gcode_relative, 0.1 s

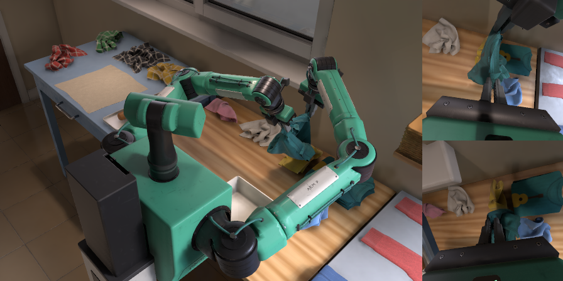R 717 -1 265, 14 17 -98, 0 -99 -17, 7. L 578 -1 265, 48 -10 -87, -1 -99 10, 6. Base. Camera -392 -656 1114, 54 57 -62, 73 -69 0

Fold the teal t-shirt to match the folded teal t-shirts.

T1 G91 G1 X-13.5 Y16.4 Z0.3 A0.2 B0.0 C0.1 S4.9
T2 G91 G1 X-12.6 Y16.1 Z0.4 A0.1 B0.1 C0.2 S4.2
